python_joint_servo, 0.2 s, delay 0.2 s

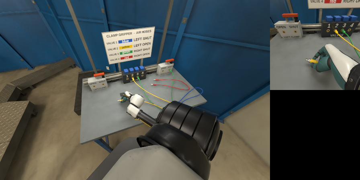R joints -17 20 113 -1 -48 77, 421 -323 42, 45 38 -81, 65 -76 0, 3, tips 16 34 125, 16 60 126, 6 44 68, -10 40 61, -21 40 55. Torso joints 438. Base. Head -48 49. Camera 42 -62 688, 44 -49 -76, -74 -67 0
arm.servo_j([-0.296, 0.355, 1.968, -0.012, -0.835, 1.343])
arm.gripper.move(0.003)
arm.move_thumb(0.016, 0.034, 0.125)
arm.move_index(0.016, 0.060, 0.126)
arm.move_middle(0.006, 0.044, 0.068)
arm.move_ring(-0.010, 0.040, 0.061)
arm.move_little(-0.021, 0.040, 0.055)
torso.move(0.438)
base.move(0.000, 0.000, 0.000)
head.move(-0.839, 0.856)

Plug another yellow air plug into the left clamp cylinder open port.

arm.servo_j([-0.296, 0.361, 1.978, -0.007, -0.846, 1.345])
arm.gripper.move(0.000)
arm.move_thumb(0.016, 0.043, 0.122)
arm.move_index(0.017, 0.051, 0.123)
arm.move_middle(0.006, 0.044, 0.064)
arm.move_ring(-0.010, 0.040, 0.058)
arm.move_little(-0.021, 0.040, 0.052)
